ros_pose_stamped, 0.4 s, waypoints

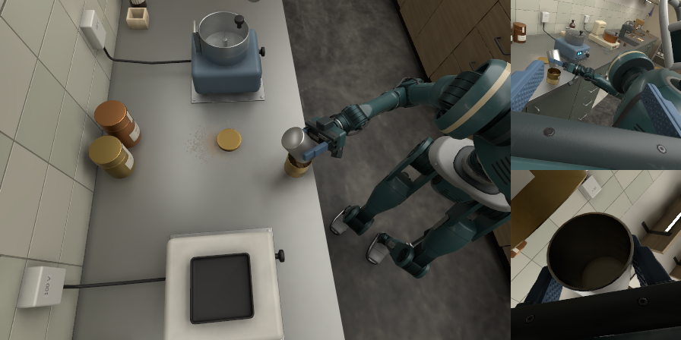R 345 -469 133, 96 -28 9, 22 88 42, 66. L 317 116 427, -23 -97 -7, -97 22 8, 110. Camera 697 -363 771, -33 -22 -92, -64 77 5
right_pose: {position: {x: 0.3452, y: -0.4693, z: 0.1329}, orientation: {x: 0.240, y: 0.632, z: 0.056, w: 0.735}}
right_gripper: {position: 0.0657}
left_pose: {position: {x: 0.3167, y: 0.1161, z: 0.4269}, orientation: {x: 0.478, y: -0.553, z: 0.402, w: 0.551}}
left_gripper: {position: 0.1100}

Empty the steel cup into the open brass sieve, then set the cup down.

right_pose: {position: {x: 0.3443, y: -0.4676, z: 0.1336}, orientation: {x: 0.231, y: 0.623, z: 0.048, w: 0.745}}
right_gripper: {position: 0.0563}
left_pose: {position: {x: 0.3167, y: 0.1163, z: 0.4270}, orientation: {x: 0.478, y: -0.553, z: 0.402, w: 0.551}}
